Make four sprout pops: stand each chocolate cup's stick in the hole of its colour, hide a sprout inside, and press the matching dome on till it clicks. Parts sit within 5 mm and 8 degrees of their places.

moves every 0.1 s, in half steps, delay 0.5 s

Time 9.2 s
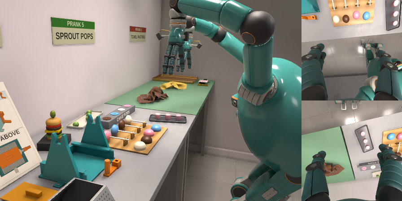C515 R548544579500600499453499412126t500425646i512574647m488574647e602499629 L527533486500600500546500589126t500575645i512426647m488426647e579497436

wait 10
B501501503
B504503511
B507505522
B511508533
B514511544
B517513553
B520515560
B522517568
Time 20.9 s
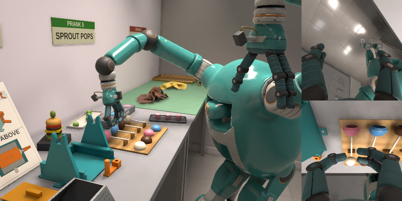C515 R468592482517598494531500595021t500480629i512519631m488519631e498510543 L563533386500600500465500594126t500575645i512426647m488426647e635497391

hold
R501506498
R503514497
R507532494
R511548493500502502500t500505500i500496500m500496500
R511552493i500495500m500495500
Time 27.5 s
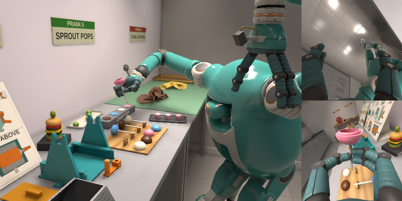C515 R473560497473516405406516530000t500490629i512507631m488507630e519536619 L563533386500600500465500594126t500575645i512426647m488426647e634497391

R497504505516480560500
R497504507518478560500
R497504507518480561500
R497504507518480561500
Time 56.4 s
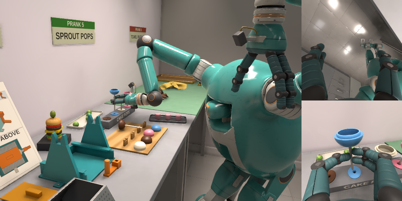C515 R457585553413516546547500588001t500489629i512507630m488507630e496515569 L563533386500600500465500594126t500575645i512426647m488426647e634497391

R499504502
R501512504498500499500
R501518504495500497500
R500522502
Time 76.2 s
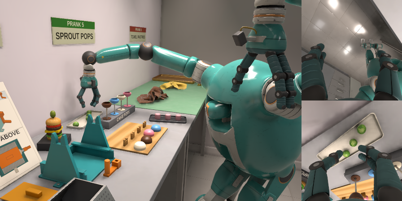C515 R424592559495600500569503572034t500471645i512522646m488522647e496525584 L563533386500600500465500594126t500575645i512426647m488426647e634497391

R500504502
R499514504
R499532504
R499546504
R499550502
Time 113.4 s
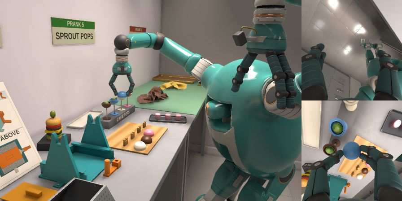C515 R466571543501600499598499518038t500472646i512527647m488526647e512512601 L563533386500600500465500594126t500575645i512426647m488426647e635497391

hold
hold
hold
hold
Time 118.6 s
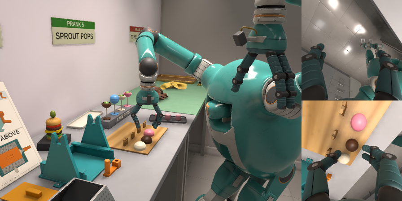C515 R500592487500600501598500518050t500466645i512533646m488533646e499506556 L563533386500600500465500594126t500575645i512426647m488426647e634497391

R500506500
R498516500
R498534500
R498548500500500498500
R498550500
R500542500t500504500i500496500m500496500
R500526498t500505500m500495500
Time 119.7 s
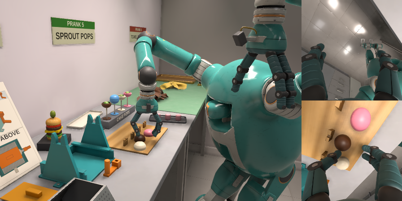C515 R500603486500600500598500519049t500466645i512532646m488533646e496512553 L563533386500600500465500594126t500575645i512426647m488426647e634497391

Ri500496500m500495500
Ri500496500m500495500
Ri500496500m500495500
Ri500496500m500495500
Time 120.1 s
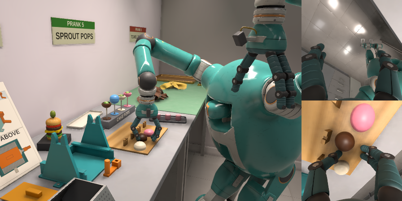C515 R500605486501600500598499518044t500466645i512528646m488527646e496513553 L563533386500600500465500594126t500575645i512426647m488426647e634497391

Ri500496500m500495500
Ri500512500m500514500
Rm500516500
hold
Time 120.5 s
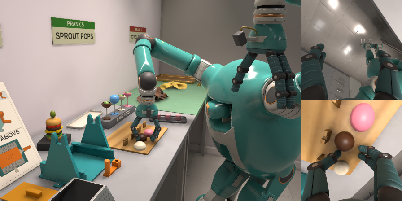C515 R500605486501600500598499518039t500465645i512523646m488521646e496513553 L563533386500600500465500594126t500575645i512426647m488426647e635497391

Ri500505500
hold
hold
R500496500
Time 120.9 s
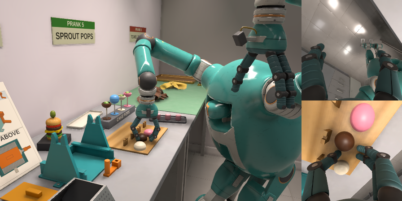C515 R500605486501600500598499518045t500465645i512528646m488528647e496513553 L563533386500600500465500594126t500575645i512426647m488426647e635497391

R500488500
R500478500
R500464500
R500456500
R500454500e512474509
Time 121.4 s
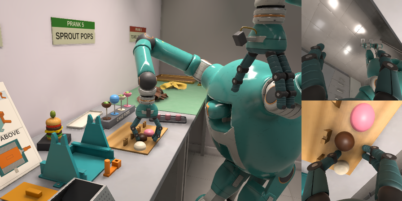C515 R500605486501600500598499518051t500465645i512533646m488533647e496513553 L563533386500600500465500594126t500575645i512426647m488426647e635497391

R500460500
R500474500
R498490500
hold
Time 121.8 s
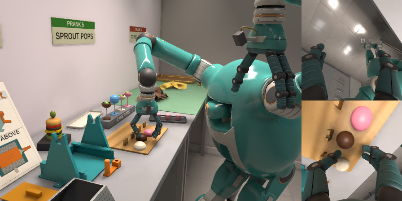C515 R500598486500600500598500518051t500465645i512533646m488534647e497510555 L563533386500600500465500594126t500575645i512426647m488426647e635497391

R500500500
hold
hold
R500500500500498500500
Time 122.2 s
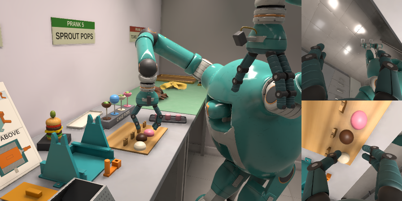C515 R500592487501600500598499519051t500465645i512533646m488534647e499507556 L563533386500600500465500594126t500575645i512426647m488426647e635496391

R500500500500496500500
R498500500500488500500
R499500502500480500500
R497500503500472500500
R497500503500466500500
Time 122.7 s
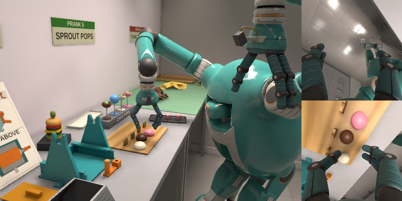C515 R500592487501600500598499519051t500465645i512533646m488534647e499507556 L563533386500600500465500594126t500575645i512426647m488426647e635497391

R497500503500462500500
R497500505500460500500
R497502505500460500500
R497500505500462500500
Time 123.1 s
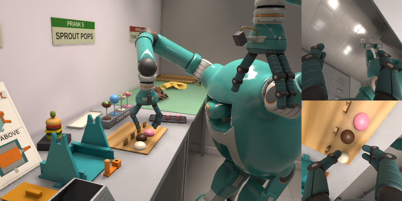C515 R499592487501600500595499532051t500465645i512533646m488534647e498508557 L563533386500600500465500594126t500575645i512426647m488426647e635496391

R497500505500462500500e499502506
R495500505500460500500
R497500503500460500500
R497500503498460500500
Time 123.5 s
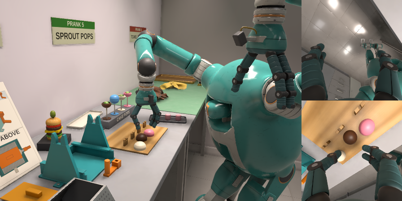C515 R499592488501600500581499558051t500465645i512533646m488534647e497510558 L563533386500600500465500594126t500575645i512426647m488426647e635496391

R497502505498462500500
R497500505500462502500
R495500505500460502500
R497500503500460500500
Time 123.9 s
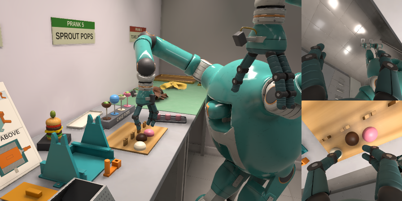C515 R498592489500600500558500582051t500465645i512533646m488534647e497511559 L563533386500600500465500594126t500575645i512426647m488426647e634497391

R497500503500462500500e499502504
R497500503500460500500
R497500505500460500500
R495502505500462500500
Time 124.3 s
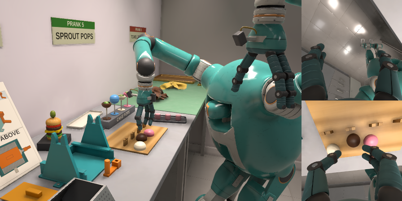C515 R497592490500600500532500595051t500465645i512533646m488534647e496513561 L563533386500600500465500594126t500575645i512426647m488426647e634497391

R495500505500462500500
R495500505500462500500
R497500505500470500500
R497500503500476500500
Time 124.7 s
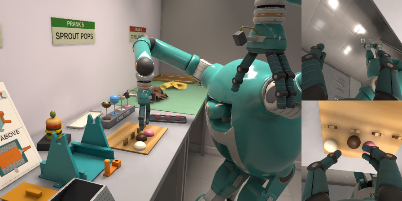C515 R496592491500600500506500600051t500465645i512533646m488534647e495514562 L563533386500600500465500594126t500575645i512426647m488426647e635496391

R499500502500486500500
R500500500500494500500
R500500500
hold
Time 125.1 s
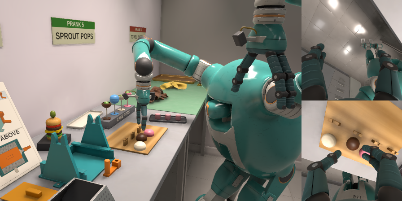C515 R495592492500600500478500597051t500465645i512533646m488534647e495516564 L563533386500600500465500594126t500575645i512426647m488426647e635496391

hold
R500506500
R502514500e500500492
R501532498
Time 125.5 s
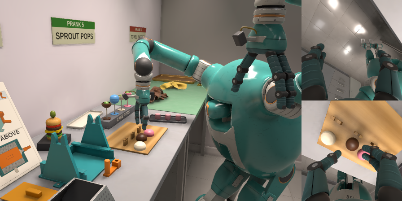C515 R495592492500600500473500596051t500465645i512533646m488534647e495517564 L563533386500600500465500594126t500575645i512426647m488426647e635496391

R500546498
R500550500
R500544500t500504500i500496500m500496500
R500528500i500495500m500495500
R500514500502500500500t500505500m500495500
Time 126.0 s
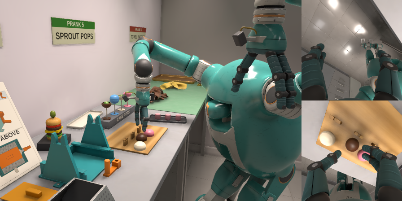C515 R495597492500600500473500596051t500465645i512533646m488534647e494517563 L564533386500600500465500594126t500575645i512426647m488426647e634497391

R500504500t500505500i500495500m500495500
R500502500500500500500t500505500i500495500m500495500
Rt500499500i500499500m500499500
Rt500504499i500498499m500497499
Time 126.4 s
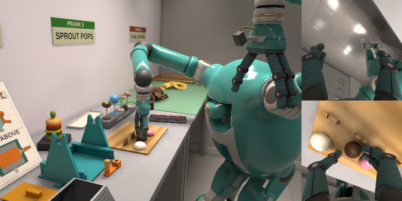C515 R495605492500600500473500596044t500469645i512530646m488530647e493522562 L563533386500600500465500594126t500575645i512426647m488426647e634497391

Rt500508498i500495499m500495499
Rt500512497i500493498m500492498
hold
R500498500t500511497i500492498m500491498
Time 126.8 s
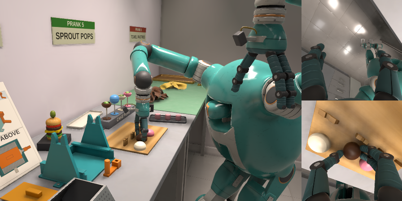C515 R495605492500600500473500596040t500470645i512527646m488527647e493522562 L563533386500600500465500594126t500575645i512426647m488426647e634497391

R500492500
R498476500
R495458505
R489436513e514468524
R479424525e518464533
R464422541e520470549
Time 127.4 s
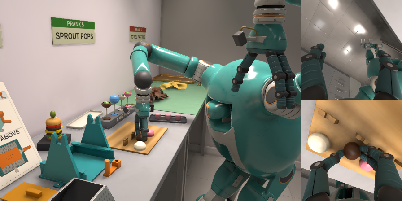C515 R495605492500600500473500596037t500472645i512527646m488527646e493522562 L563533386500600500465500594126t500575645i512426647m488426647e634497391

R451430556e520480559
R442438567
R437446574
R436448576
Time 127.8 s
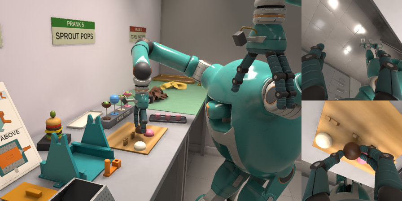C515 R493592495500600500473500596037t500472645i512527646m488527646e495516567 L563533386500600500465500594126t500575645i512426647m488426647e634497391

R434446577
R435450575
R437456574e518496533
R440474569e515498527
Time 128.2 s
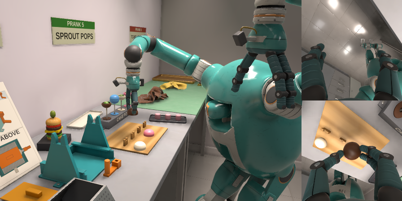C515 R481578508500600500473500596037t500472645i512527646m488527646e500513580 L563533386500600500465500594126t500575645i512426647m488426647e634497391

R448494561
R461516546
R476528528
R487522513
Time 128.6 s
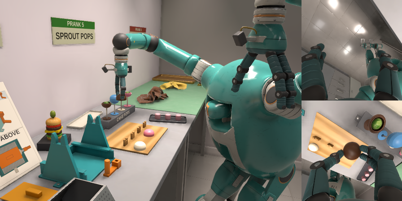C515 R466567527500600500473501596037t500472645i512527646m488527646e504513590 L563533386500600500465500594126t500575645i512426647m488426647e634497391

R495512503
hold
hold
R500500500
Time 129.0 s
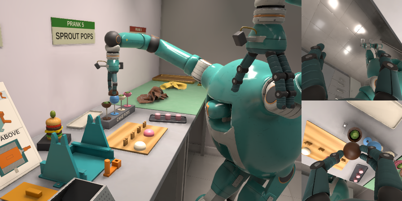C515 R458570536501600500473500596037t500472645i512527646m488527646e505516594 L563533386500600500465500594126t500575645i512426647m488426647e635496391

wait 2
R498502499
R491504498
R478510495
R470516493
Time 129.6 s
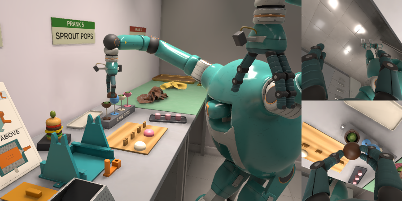C515 R458571536500600500473500596037t500472645i512527646m488527646e504516594 L563533386500600500465500594126t500575645i512426647m488426647e635496391

R473524492
R485526495
R492524500
R498520499
R500518498
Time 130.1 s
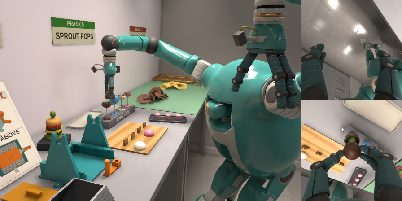C515 R454573535500600500473500596037t500472645i512527646m488527646e502517591 L563533386500600500465500594126t500575645i512426647m488426647e635496391

R500516500
R500514500
hold
hold
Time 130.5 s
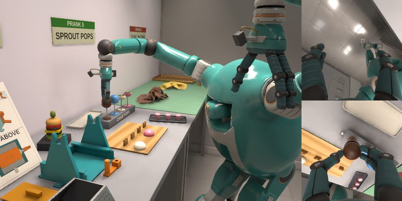C515 R451578535500600500473500596037t500472645i512527646m488527646e501519590 L563533386500600500465500594126t500575645i512426647m488426647e635496391

R500506502t500508498i500494499m500493499
R500498502t500503500i500498500m500498500
R500498500t500499500i500501500m500501500
R500496500t500498500i500502500m500502500
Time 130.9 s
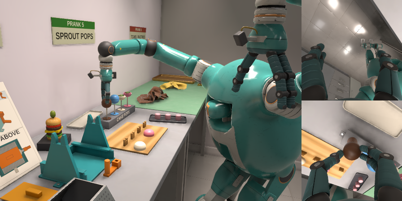C515 R451579534500600500473500596037t500472645i512527646m488527646e501520590 L564533386500600500465500594126t500575645i512426647m488426647e635496391

R502488500t500497500i500503500m500503500
R501476498t500496500i500504500m500504500
R507464488i500504500e504482493
R517460476m500503500e506476488
R532470454
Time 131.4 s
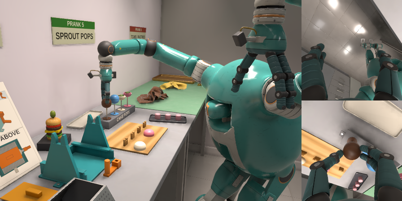C515 R451579535500600500473500596041t500470645i512528646m488529646e501519590 L563533386500600500465500594126t500575645i512426647m488426647e635497391

R548490431t500499500i500501500
R557510417
R562522412
R562530412e486494450
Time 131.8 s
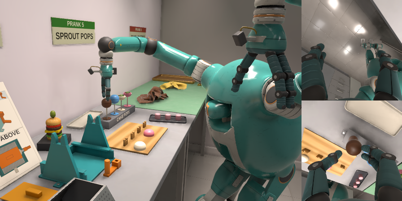C515 R454571531500600500473500596049t500467645i512532646m488533646e502516588 L563533386500600500465500594126t500575645i512426647m488426647e634497391

R561534410e486492442
R561536410
R560536412
R562538412
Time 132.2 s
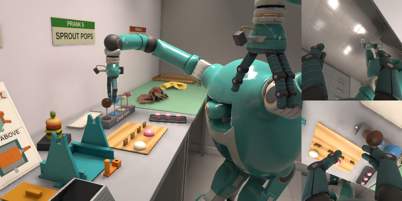C515 R465573515500600501473499596050t500466645i512533646m488533646e499514581 L563533386500600500465500594126t500575645i512426647m488426647e635497391

R560536414
R557536417e497504423
R550536425
R541532439
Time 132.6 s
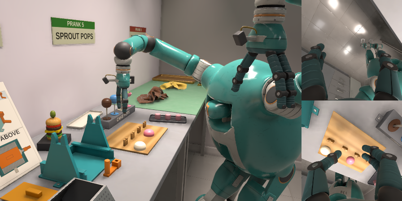C515 R478580496500600501473499596050t500466645i512533646m488533646e496514567 L563533386500600500465500594126t500575645i512426647m488426647e635496391

R531526456
R516514474
R507506488498500500500
hold
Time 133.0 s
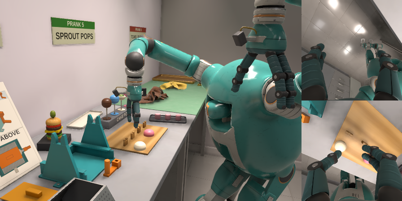C515 R491589476500600501473499596050t500466645i512533646m488533646e495515550 L564533386500600500465500594126t500575645i512426647m488426647e635496391

hold
hold
hold
R500508500
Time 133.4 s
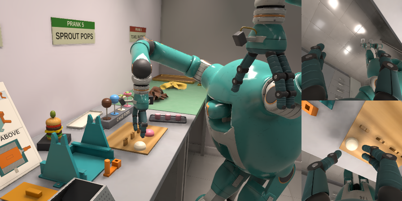C515 R494592471500600500473500596050t500466645i512533646m488533646e495517544 L563533386500600500465500594126t500575645i512426647m488426647e635496391

R498516500
R498534500
R498548500
R498552500
R498544500t500504500i500497500m500496500
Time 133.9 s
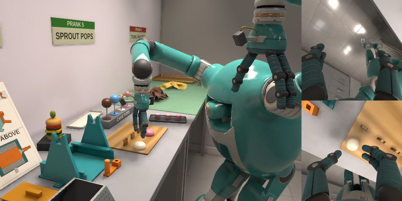C515 R494592471500600500473500596050t500466645i512533646m488533646e495517544 L563533386500600500465500594126t500575645i512426647m488426647e635497391

R500528500t500505500i500496500m500495500
R500514500i500496500
R500504500t500505500i500496500m500495500
R500502500t500505500i500496500m500495500
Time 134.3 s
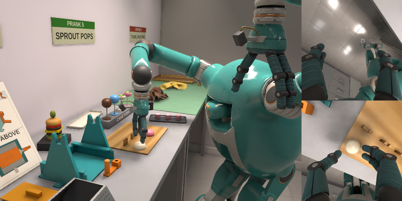C515 R494600471500600500473500596050t500466645i512533646m488533646e494522543 L563533386500600500465500594126t500575645i512426647m488426647e635497391

Rt500499500i500496500m500501500
Rt500503499i500499500m500498499
Rt500507498i500496499m500495499
Rt500512497i500494498m500492498
